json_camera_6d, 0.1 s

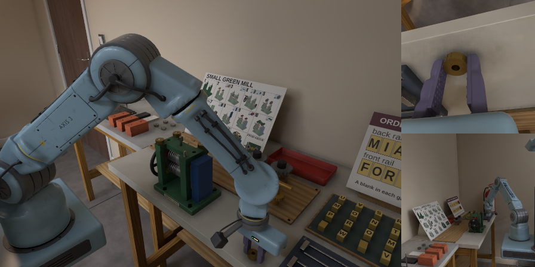R 114 273 604, 1 91 42, -71 -29 64, 25. Base. Camera 1369, -1 -91 -42
{"arm": {"position": [0.114, 0.273, 0.604], "rotation": [-0.703, 0.307, -0.641, -0.711, -0.293, 0.639], "gripper": 0.025}, "base": [0.000, 0.000, 0.000]}

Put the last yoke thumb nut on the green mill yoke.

{"arm": {"position": [0.114, 0.258, 0.596], "rotation": [-0.703, 0.307, -0.641, -0.711, -0.293, 0.639], "gripper": 0.000}, "base": [0.000, 0.000, 0.000]}
